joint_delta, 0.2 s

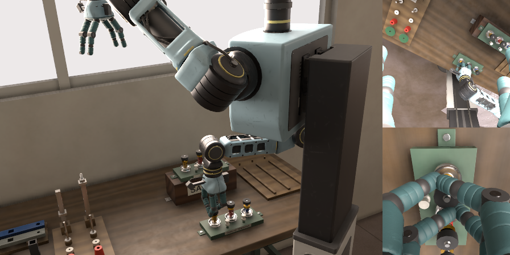R joints -6 3 -53 100 -3 -94 82, 244 17 78, 0 0 -100, 87 -50 0, 0, tips 19 -11 132, 19 -3 126, -19 12 133, -19 4 126. L joints 131 5 -128 43 -40 101 -62, 559 117 606, 0 0 -100, 0 -100 0, 112, tips 19 66 131, 19 -66 131, -19 -66 131, -19 66 131. Torso joints 832. Base. Camera -323 847 777, 57 -73 -37, -80 -59 -5

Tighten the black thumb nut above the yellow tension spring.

R503502499499504500492500t499515493i500494496m500478489r500504497 B500500500
